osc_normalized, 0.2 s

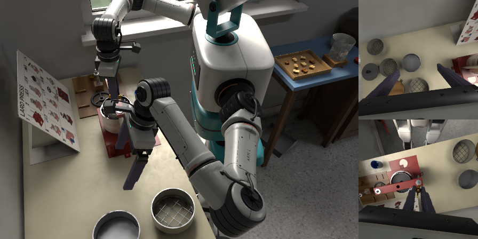R 414 9 291, 0 0 -100, 9 100 0, 17. L 369 309 312, 34 7 -94, 21 -98 0, 128. Base. Camera 284 798 997, -8 -69 -72, -100 8 4

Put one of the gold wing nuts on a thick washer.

[-0.004, -0.002, -0.004, 0.000, 0.000, 0.000, 1.00, 0.000, 0.000, 0.000, 0.000, 0.000, 0.000, -1.00, 0.000, 0.000, 0.000]
